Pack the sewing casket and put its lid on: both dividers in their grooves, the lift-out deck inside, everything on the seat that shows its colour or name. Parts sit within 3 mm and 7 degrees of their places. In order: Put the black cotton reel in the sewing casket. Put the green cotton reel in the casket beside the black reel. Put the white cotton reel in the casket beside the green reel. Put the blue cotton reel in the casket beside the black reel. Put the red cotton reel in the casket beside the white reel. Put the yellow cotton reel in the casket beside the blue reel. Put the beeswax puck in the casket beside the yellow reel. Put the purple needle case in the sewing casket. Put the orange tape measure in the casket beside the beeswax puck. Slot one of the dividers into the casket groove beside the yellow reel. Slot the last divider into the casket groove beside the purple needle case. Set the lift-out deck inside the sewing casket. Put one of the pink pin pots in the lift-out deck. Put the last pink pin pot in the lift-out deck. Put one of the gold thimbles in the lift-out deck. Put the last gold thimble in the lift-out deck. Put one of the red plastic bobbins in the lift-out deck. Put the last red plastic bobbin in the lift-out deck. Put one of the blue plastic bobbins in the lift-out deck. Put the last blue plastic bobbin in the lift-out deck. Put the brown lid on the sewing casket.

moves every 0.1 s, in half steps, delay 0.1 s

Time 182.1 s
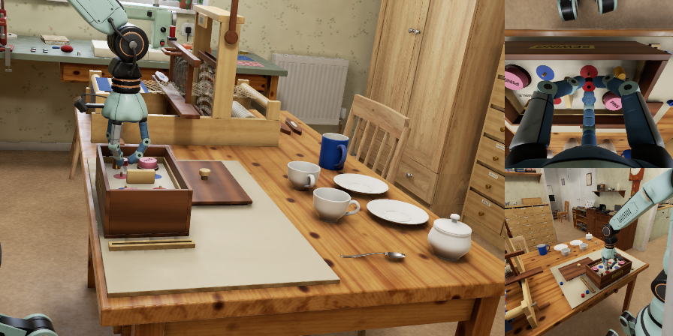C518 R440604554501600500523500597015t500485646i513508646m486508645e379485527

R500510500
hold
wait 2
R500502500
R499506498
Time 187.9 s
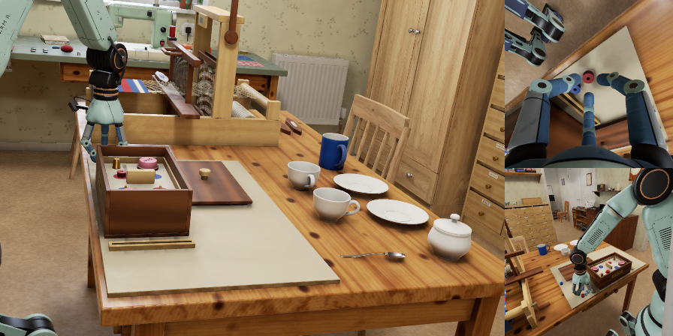C518 R419619602500600500575500567029t500478646i519511646m480512646e395493548

R499518498
R500520500
R500516500
R500512500t500504500i497498500m503498500
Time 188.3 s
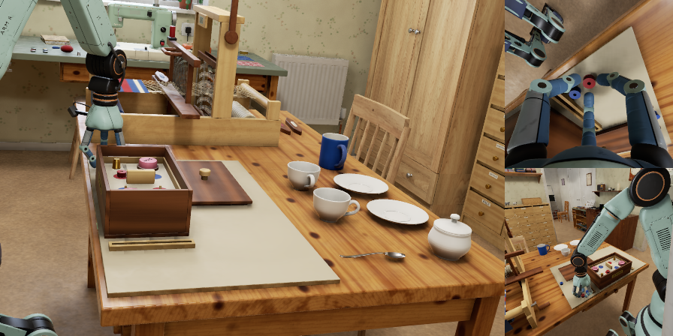C518 R419623602500600500575500567029t500478646i519511646m480512646e396494550

R500508500
Rt500504500
R500502500t500504500i497498500m503498500
Ri497498500m503498500
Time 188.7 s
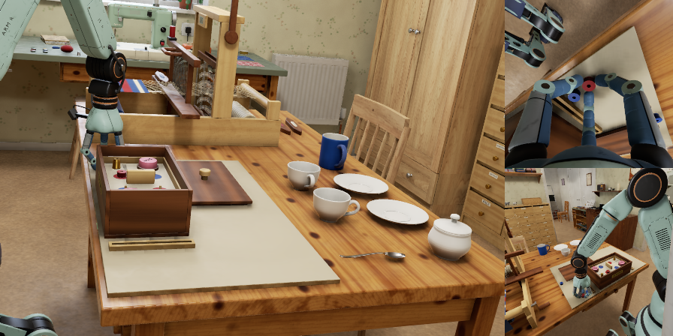C518 R419624602500600500575500567021t500482646i516509646m483510646e396495551

Rm503498500
Rt500509496i489493494m511494494
Rt500518490i478487485m522488485
Rt500519489i476486483m524486484
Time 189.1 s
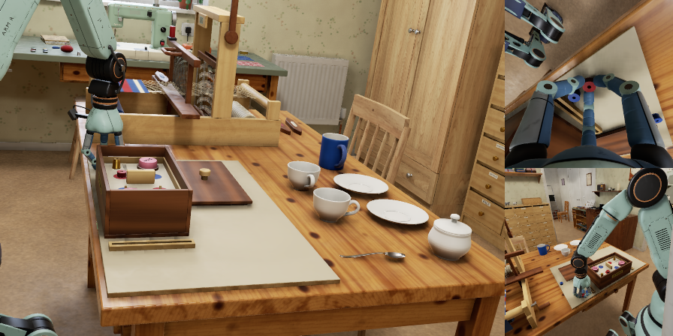C518 R419624602500600500575500567015t500485646i514507645m486508645e396495551

R500496500t500516491i479489486m520489487
R500476497i479489487m519489488
R502454496
R510428487i478489486m520488487
